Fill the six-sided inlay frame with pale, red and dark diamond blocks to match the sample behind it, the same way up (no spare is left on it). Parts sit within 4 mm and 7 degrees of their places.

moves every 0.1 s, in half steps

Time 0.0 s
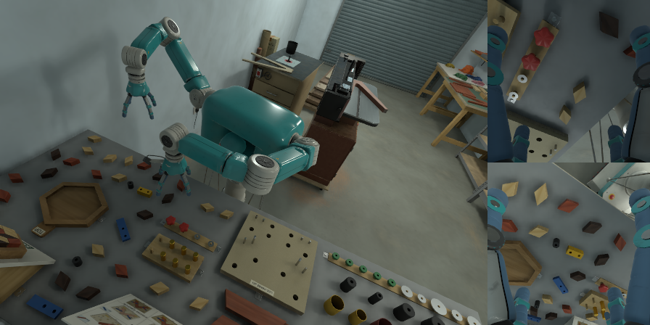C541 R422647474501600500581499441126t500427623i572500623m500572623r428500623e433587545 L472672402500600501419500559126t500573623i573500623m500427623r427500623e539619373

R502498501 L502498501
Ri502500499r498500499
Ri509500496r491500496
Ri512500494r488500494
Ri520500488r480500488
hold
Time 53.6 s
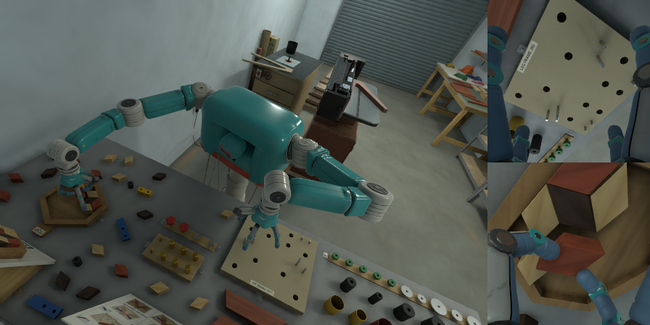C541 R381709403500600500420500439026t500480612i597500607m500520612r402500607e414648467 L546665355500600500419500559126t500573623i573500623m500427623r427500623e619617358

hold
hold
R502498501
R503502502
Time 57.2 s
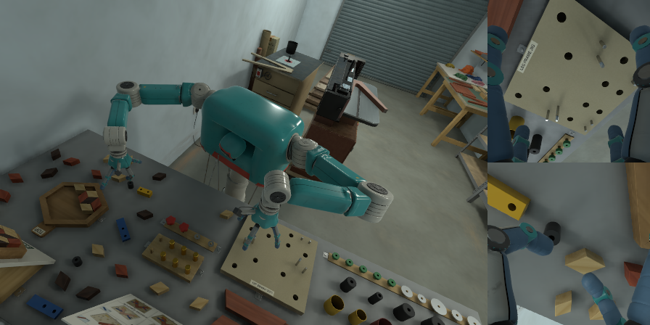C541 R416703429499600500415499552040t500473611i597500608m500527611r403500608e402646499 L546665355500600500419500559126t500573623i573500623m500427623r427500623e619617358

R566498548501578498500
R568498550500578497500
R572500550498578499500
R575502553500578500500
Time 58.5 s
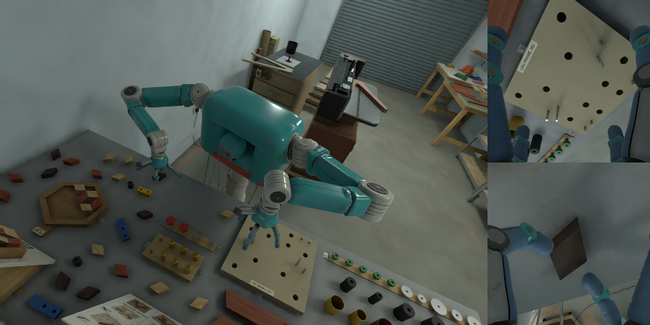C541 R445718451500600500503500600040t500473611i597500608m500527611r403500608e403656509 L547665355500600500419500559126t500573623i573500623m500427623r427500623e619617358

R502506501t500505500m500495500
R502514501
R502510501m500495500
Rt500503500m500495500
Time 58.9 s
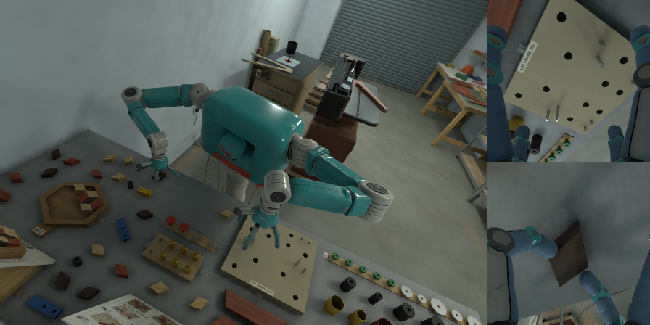C541 R446720450500600500503500600031t500478611i597500608m500523611r403500608e403657509 L547665355500600500419500559126t500573623i573500623m500427623r427500623e619617358

Rt500503500m500495500
Rt500503500m500495500
Rt500500499i499500501m500496498r501500501
R502494501t500501498i498500502m500495496r503500503
R502472501t500504498i497500503m500493496r504500504
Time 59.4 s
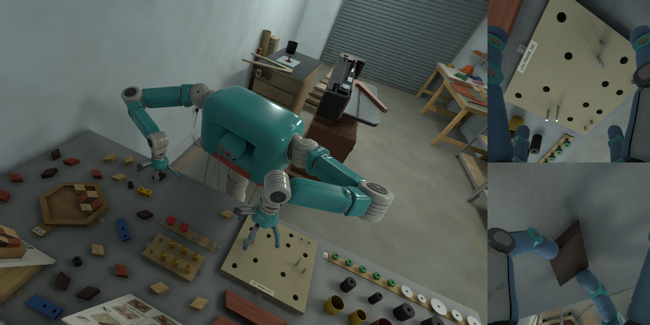C541 R446719451500600500503500600027t500479611i596500609m500519611r404500609e403657509 L547665355500600500419500559126t500573623i573500623m500427623r427500623e619617358

R498444499i497500503
R487416490t500505498i497500502
R469402481t500506497i497500502m500493497r502500502
R440424464500496500500t500506496i498500502m500491496
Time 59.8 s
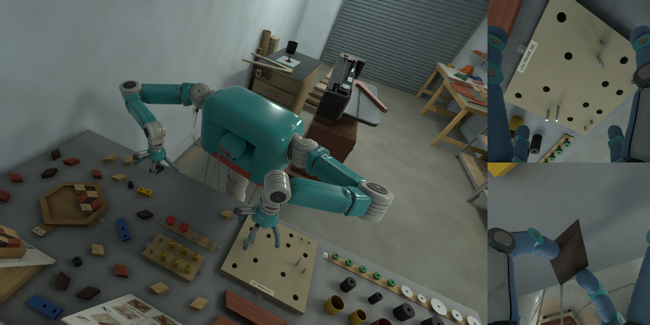C541 R442703448500600500503500600027t500479611i592500612m500519611r407500612e401648509 L547665355500600500419500559126t500573623i573500623m500427623r427500623e619617358

R412456447500494500500t500507496i495500504m500490495r502500502
R400480440500494500500
R395492440500494500500t500508496i496500503m500488493r502500502
R395496440500492500500
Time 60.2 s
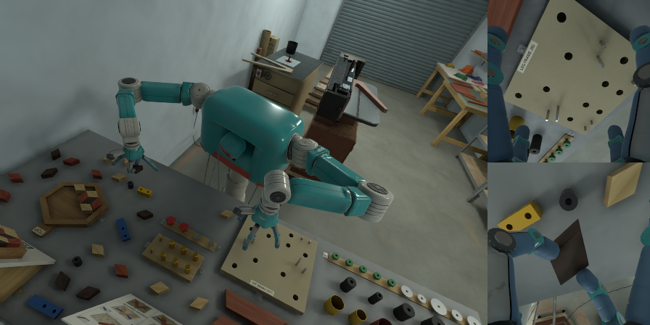C541 R421698435500600500498500600027t500479611i588500615m500520612r409500614e401645505 L546665355500600500419500559126t500573623i573500623m500427623r427500623e619617358

R397498441500492500500t500509495i499500501m500486492r502500502
R396498438499492502500t500510494i498500501m500485491
R396498438499492502500
R400498440499492502500t500511493m500483490r501500501
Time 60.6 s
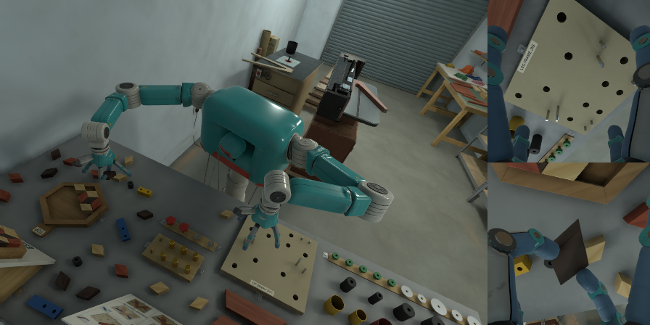C541 R398698421501600501492499600026t500480612i586500617m500520612r412500615e403645494 L547665355500600500419500559126t500573623i573500623m500427623r427500623e619617359

R403500443499494502500t500511492i497500502m500483489r502500501
R420510453499496502500t500512492i495500503m500482488r503500502
R440520464499496504500
R449524471
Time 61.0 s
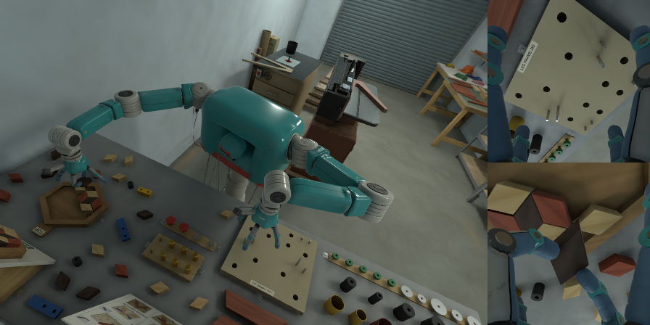C541 R381701410501600500488500599026t500480612i582500619m500519612r416500618e409645477 L546665355500600500419500559126t500573623i573500623m500427623r427500623e619617359

R457528474499498502500i497500502
R472538484
R486538492
R493522500500500503500
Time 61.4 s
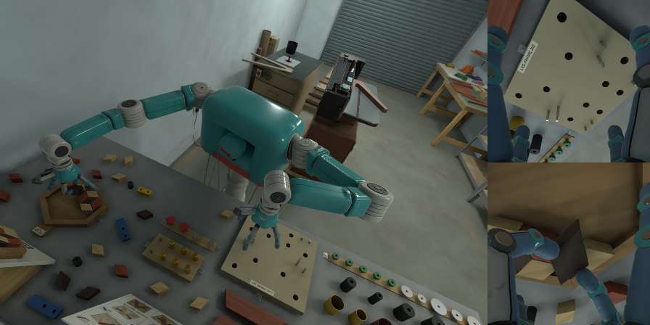C541 R374709406501600500487500599026t500480612i579500621m500519612r417500619e417648464 L547665355500600500419500559126t500573623i573500623m500427623r427500623e619617358

Ri501500499r498500499
hold
hold
Ri506500496r496500497
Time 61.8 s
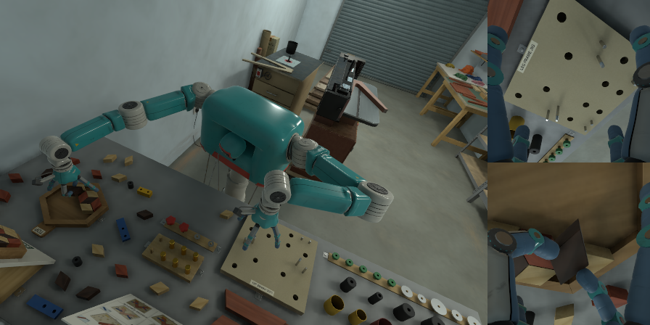C541 R374709406500600500487500599026t500480612i580500620m500519612r416500618e418648463 L547665355500600500419500559126t500573623i573500623m500427623r427500623e619617358

Ri509500494
Ri509500494r496500497
Ri509500494r496500497
Ri509500493r495500496
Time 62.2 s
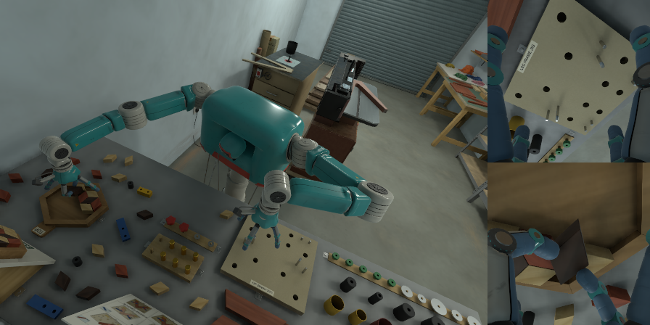C541 R374709406500600500487500599026t500480612i589500614m500519612r412500615e418648463 L546665355500600500419500559126t500573623i573500623m500427623r427500623e619617358

Ri507500494r495500496
Ri505500495r495500496
Ri505500496r495500495
hold
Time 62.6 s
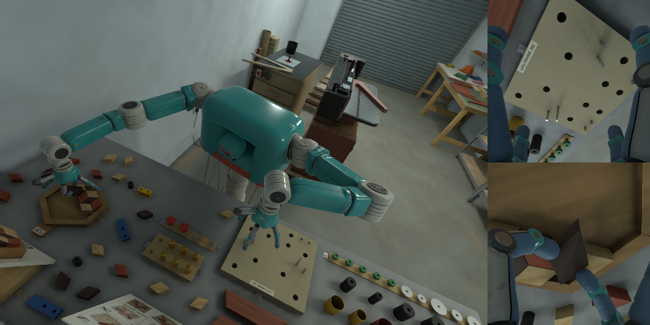C541 R374709406500600500487500599026t500480612i596500608m500519612r407500611e418648463 L546665355500600500419500559126t500573623i573500623m500427623r427500623e619617358

hold
R502498501
R502500501
R502504501
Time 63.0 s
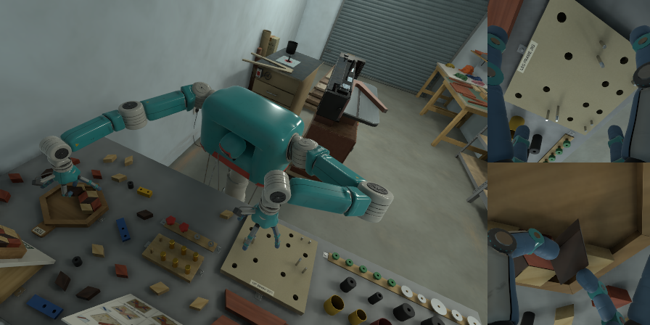C541 R374710406500600500487500599026t500480612i599500606m500519612r405500608e418648463 L546665355500600500419500559126t500573623i573500623m500427623r427500623e619617358

R500506503
R502506504
R506506505
R506506505
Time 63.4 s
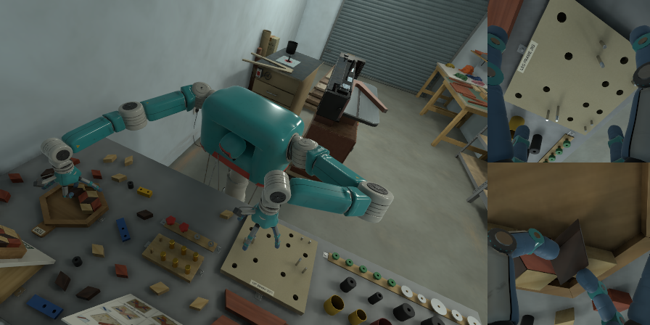C541 R374712406500600500487500599026t500480612i599500606m500519612r405500609e417649464 L547665355500600500419500559126t500573623i573500623m500427623r427500623e619617358

R506504505
R505504504
R502506504
R500508503
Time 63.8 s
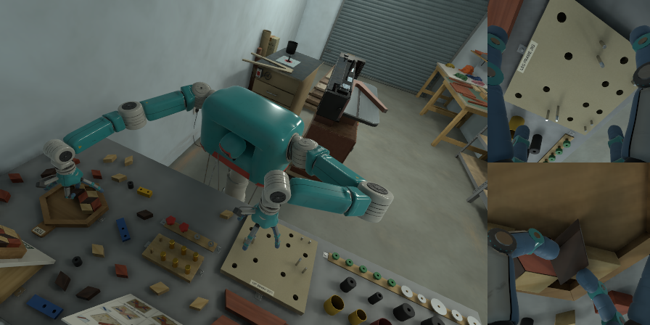C541 R375714407500600500487500599026t500480612i599500606m500519612r405500609e416650466 L546665355500600500419500559126t500573623i573500623m500427623r427500623e619617358

R502508501
R503508502
hold
hold
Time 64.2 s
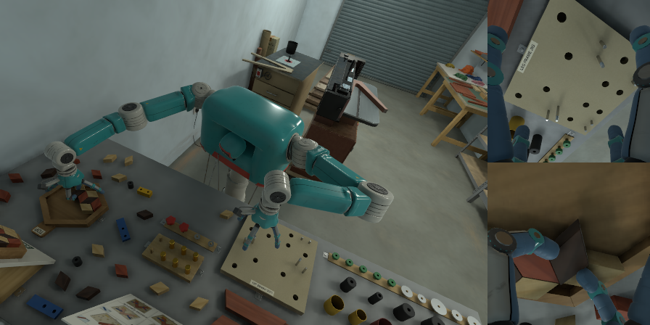C541 R375716407500600500487500599026t500480612i599500606m500519612r405500609e416652466 L546665355500600500419500559126t500573623i573500623m500427623r427500623e619617358

hold
R502498501t500510494i501500499m500485491r498500498
Rt500504498m500494497r499500499
Rt500499500i499500500m500501500r499500500
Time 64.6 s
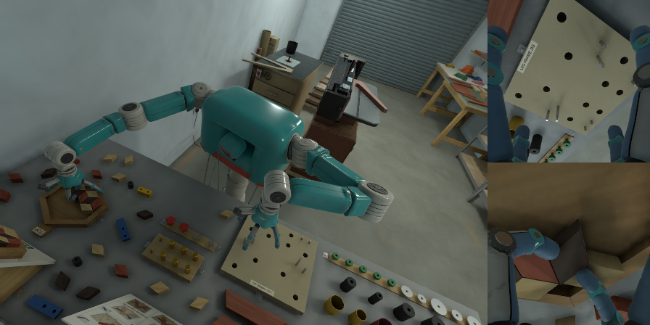C541 R375716407500600500487500599026t500479612i599500606m500519612r405500609e416652466 L546665355500600500419500559126t500573623i573500623m500427623r427500623e619617358

Rt500498500i500500501m500502500r499500500
Rt500496500m500504500r501500500
R502494501t500495500i500500501m500505500r501500500
R500480503t500495500m500507500
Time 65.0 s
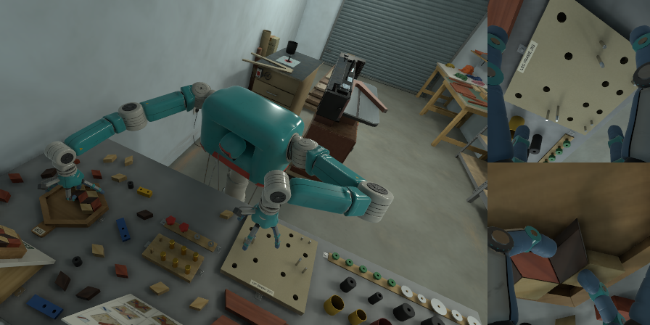C541 R375716407500600500487500599033t500476612i598500606m500522612r405500609e416652466 L546665355500600500419500559126t500573623i573500623m500427623r427500623e619617358

R500464507t500497499r499500500
R503454525500498500500i499500502r500500501
R508448549500496500500m500501500r500500501
R509452570500494500500r500500501
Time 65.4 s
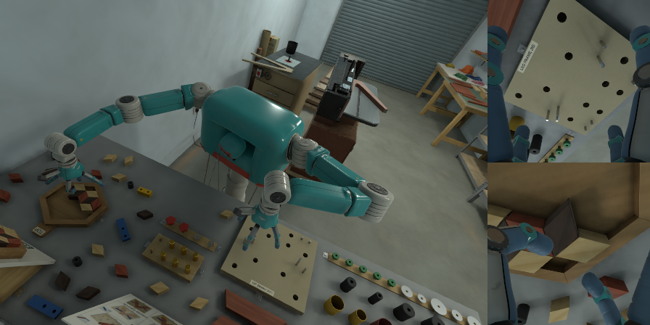C541 R376707412500600500486500599041t500473611i597500607m500527612r404500609e409648477 L546665355500600500419500559126t500573623i573500623m500427623r427500623e619617358

R512468595500492500500
R517484616498490499500
R518492627500488497500r499500499
R518496627501488498500
